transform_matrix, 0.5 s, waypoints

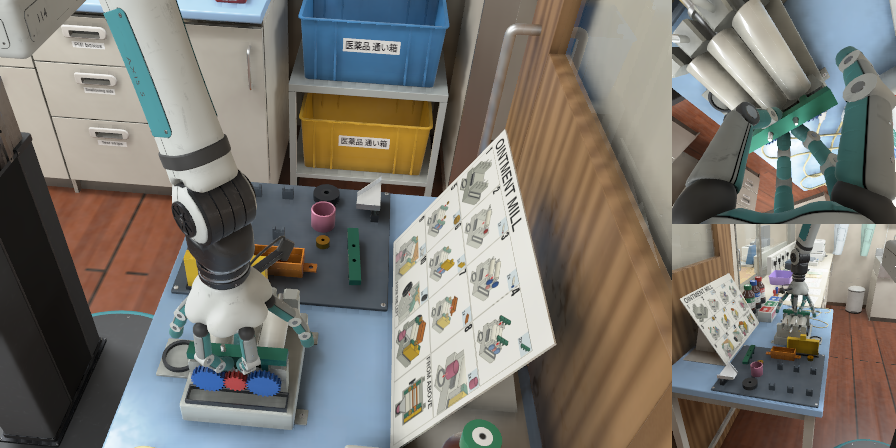R 471 -344 110, 3 0 -100, 0 -100 0, 18, tips 0 -18 147, 88 -29 145, 10 14 146, -10 14 146, -90 -29 145. Base. Camera 617 -831 776, -4 75 -66, 100 8 4
matrix: 1.000 0.000 0.025 0.471 0.000 -1.000 -0.004 -0.344 0.025 0.004 -1.000 0.110; gripper: 0.018; thumb: 0.000 -0.018 0.147; index: 0.088 -0.029 0.145; middle: 0.010 0.014 0.146; ring: -0.010 0.014 0.146; little: -0.090 -0.029 0.145
base: 0.000 0.000 0.000

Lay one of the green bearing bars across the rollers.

matrix: 1.000 0.000 0.026 0.471 0.000 -1.000 -0.004 -0.344 0.026 0.004 -1.000 0.105; gripper: 0.003; thumb: 0.000 -0.016 0.146; index: 0.089 -0.029 0.145; middle: 0.010 0.012 0.146; ring: -0.010 0.012 0.146; little: -0.089 -0.029 0.146
